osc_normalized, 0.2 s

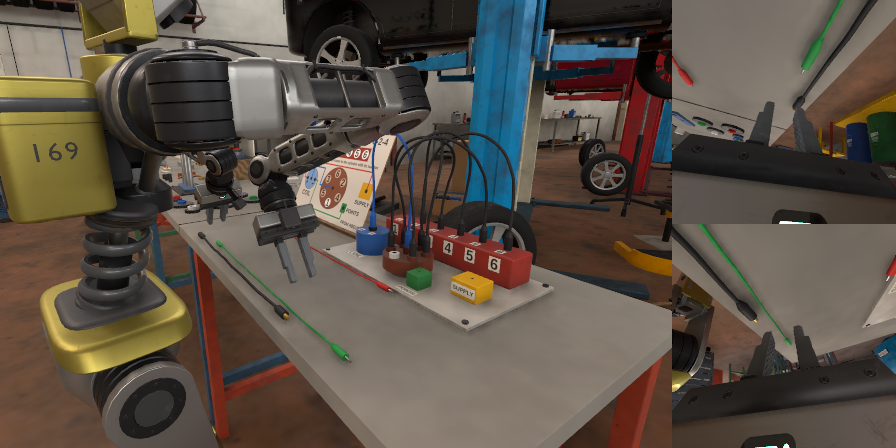R 253 -114 73, -7 -56 -83, 96 -26 9, 27. L 313 366 70, 11 56 -82, -99 9 -7, 27. Base. Camera -126 -638 355, 64 72 -28, 75 -67 -1

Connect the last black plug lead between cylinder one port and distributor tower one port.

[-0.168, 0.077, -0.038, -0.162, 0.110, 0.095, 0.52, -0.083, 0.210, -0.031, 0.183, 0.033, -0.058, 0.52, 0.000, 0.000, 0.000]
